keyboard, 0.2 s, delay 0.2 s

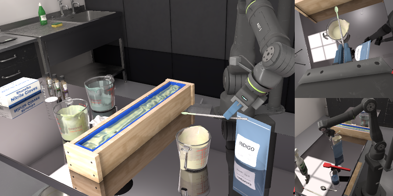R 208 457 824, -46 82 33, 57 0 82, 6. Camera 656, -3 43 90, 100 7 0

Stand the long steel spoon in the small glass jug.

> a3 f5 s11 k1 e3 l1 x6
